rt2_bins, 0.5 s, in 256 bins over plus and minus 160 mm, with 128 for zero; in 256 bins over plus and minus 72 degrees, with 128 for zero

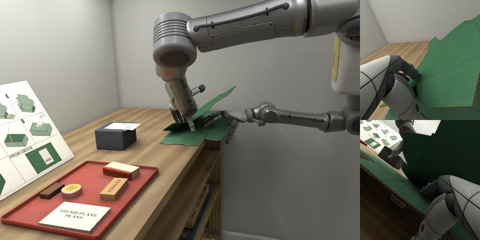R 563 -216 826, 58 22 -79, 73 28 62, 104, tips 9 -11 133, 25 112 135, 6 112 135, -11 113 131. L 640 -94 896, -16 -35 -92, -75 65 -12, 103, tips 9 10 133, 23 -105 136, 7 -113 135, -11 -113 131. Base. Camera 126 950 1226, 45 -85 -26, -89 -46 -4

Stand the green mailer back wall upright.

0 128 128 128 128 128 128 30 128 128 128 128 127 128 128 128 128 128 128 128 128 130 127 129 127 128 37 128 128 128 129 129 129 128 128 128 128 128 128 128 128 128
